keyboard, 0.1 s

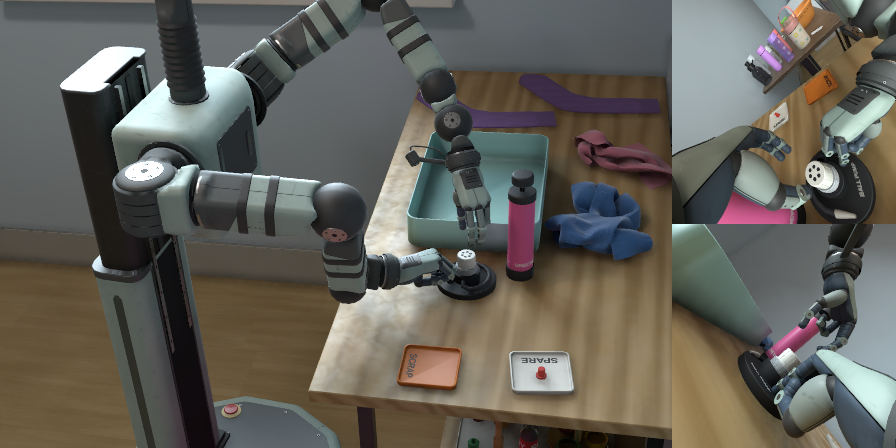R 127 1141 1542, 62 77 13, 76 -64 15, 0, tips 18 37 67, 14 43 105, 5 37 62, -9 34 56. L 169 1045 1561, 1 100 -4, -27 4 96, 44, tips 13 -12 105, 20 -68 105, 5 -68 105, -8 -34 55. Base. Camera 1158, -4 54 84, 100 7 0

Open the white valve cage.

L> f4
